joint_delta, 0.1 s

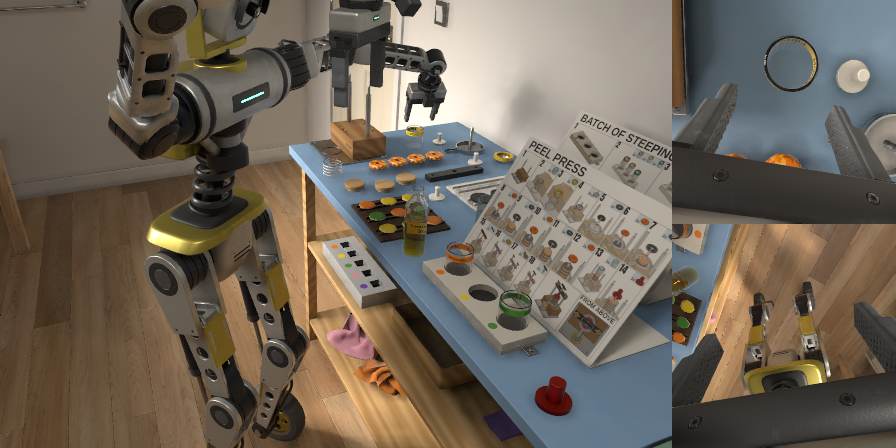R joints 146 21 -114 83 -40 98 -126, 392 -93 463, 0 0 -100, 0 -100 0, 110. L joints 108 99 -119 58 -110 80 -86, 171 782 119, -27 31 -91, 76 65 -1, 75. Torso joints 469. Base. Camera 783 -876 716, -42 76 -49, 88 48 0

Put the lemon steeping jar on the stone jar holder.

L484469460418554450473500 B500500500
